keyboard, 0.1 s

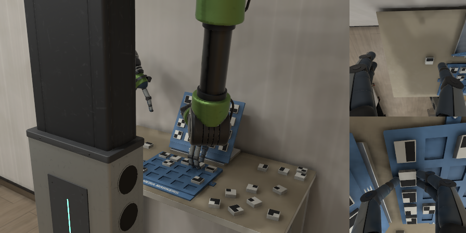R 112 604 1233, 0 100 0, -52 0 -85, 33, tips 0 -25 146, 12 25 147, -12 25 147. L -153 474 1550, 0 100 -1, 78 0 -63, 126, tips 0 75 145, 12 -74 147, -12 -74 147. Base. Camera 632, 1 32 95, 100 -3 0

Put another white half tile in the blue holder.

R> z5 thumb 0 -2 0 index 0 1 0 middle 0 1 0
